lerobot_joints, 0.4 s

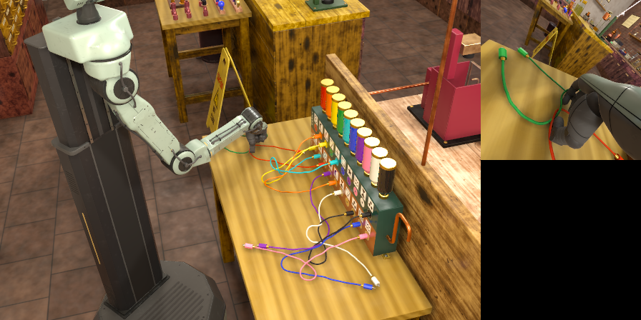R joints -77 18 80 24 -70 -42, 119 594 5, 0 0 -100, -45 89 0, 19, tips 23 31 129, 22 86 130, 8 52 89, -14 48 79. Torso joints 663. Base. Camera 1251 -811 1331, -52 60 -61, 78 62 -6
{"j1.pos": -77.2, "j2.pos": 18.2, "j3.pos": 80.2, "j4.pos": 24.1, "j5.pos": -69.9, "j6.pos": -42.4, "grip.pos": 16, "thumb_x.pos": 22.5, "thumb_y.pos": 31.2, "thumb_z.pos": 128.9, "index_x.pos": 22.5, "index_y.pos": 85.7, "index_z.pos": 130.4, "middle_x.pos": 8.1, "middle_y.pos": 52.3, "middle_z.pos": 89.2, "ring_x.pos": -13.5, "ring_y.pos": 47.9, "ring_z.pos": 79.5, "t1.pos": 662.5, "forward.pos": 0.0, "left.pos": 0.0, "turn_left.pos": 0.0}

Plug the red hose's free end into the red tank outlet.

{"j1.pos": -77.0, "j2.pos": 17.7, "j3.pos": 80.8, "j4.pos": 24.1, "j5.pos": -70.3, "j6.pos": -42.5, "grip.pos": 15, "thumb_x.pos": 22.5, "thumb_y.pos": 31.0, "thumb_z.pos": 128.5, "index_x.pos": 22.4, "index_y.pos": 83.0, "index_z.pos": 130.3, "middle_x.pos": 8.1, "middle_y.pos": 52.4, "middle_z.pos": 89.4, "ring_x.pos": -13.6, "ring_y.pos": 47.9, "ring_z.pos": 79.7, "t1.pos": 662.5, "forward.pos": 0.0, "left.pos": 0.0, "turn_left.pos": 0.0}
